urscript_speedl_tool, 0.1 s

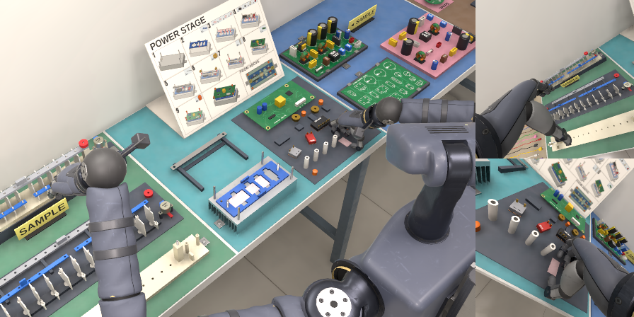R 329 1337 1236, 0 100 0, -70 0 72, 27, tips 16 18 107, 16 75 107, 7 44 75, -10 40 66, -21 39 60. L -287 980 741, 0 100 0, 77 0 -64, 96, tips 15 12 123, 21 -106 124, 4 -106 125, -13 -107 122, -28 -104 102. Base. Camera 1333, 1 75 66, 100 -1 0

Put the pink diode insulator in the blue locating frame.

speedl(in_tool([0.000, 0.000, 0.000, 0.00, 0.00, 0.00]), a=5) # right
rq_move(185) # right
set_thumb([0.000, 0.000, 0.000]) # right
set_index([0.000, 0.000, 0.000]) # right
set_middle([0.000, 0.000, 0.000]) # right
set_ring([0.000, 0.000, 0.000]) # right
set_little([0.000, 0.000, 0.000]) # right
speedl(in_tool([0.000, 0.000, 0.000, 0.00, 0.00, 0.00]), a=5) # left
rq_move(0) # left
set_thumb([0.000, 0.000, 0.000]) # left
set_index([0.000, 0.000, 0.000]) # left
set_middle([0.000, 0.000, 0.000]) # left
set_ring([0.000, 0.000, 0.000]) # left
set_little([0.000, 0.000, 0.000]) # left
set_base([0.000, 0.000, 0.00])
